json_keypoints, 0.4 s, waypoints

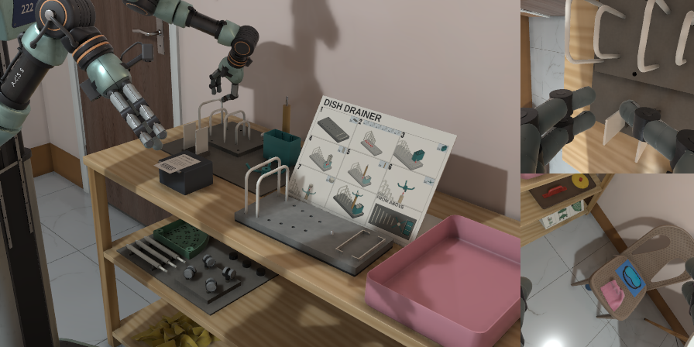R 505 -286 1232, 65 -9 -75, 41 -79 45, 126, tips 0 -75 146, 12 74 147, -12 74 147. L 226 667 978, -46 30 -83, 78 -31 -55, 20, tips 0 19 146, 12 -18 147, -12 -18 146. Base. Camera 951 -1087 1606, -29 85 -43, 95 32 1
{"right": {"points": [427.1, -274.3, 1322.4, 474.9, -228.0, 1198.8, 535.1, -343.4, 1265.1], "thumb": [0.0, -74.9, 145.6], "index": [11.5, 73.7, 146.7], "middle": [-11.5, 73.7, 146.7]}, "left": {"points": [282.1, 631.3, 1078.3, 241.9, 661.2, 967.4, 210.9, 673.5, 989.1], "thumb": [0.0, 19.1, 145.7], "index": [11.5, -17.9, 146.7], "middle": [-11.5, -17.6, 146.2]}, "base": [0.0, 0.0, 0.000]}

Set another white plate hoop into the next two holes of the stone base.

{"right": {"points": [428.2, -274.8, 1322.0, 476.1, -228.4, 1198.3, 536.3, -343.9, 1264.6], "index": [11.5, 73.6, 146.8], "middle": [-11.5, 73.6, 146.8]}, "left": {"points": [219.2, 762.0, 1068.0, 188.4, 777.0, 951.3, 156.1, 792.5, 968.6], "thumb": [0.0, 19.5, 145.6], "index": [11.5, -18.4, 146.7], "middle": [-11.5, -17.7, 146.2]}, "base": [0.1, -0.1, 0.000]}
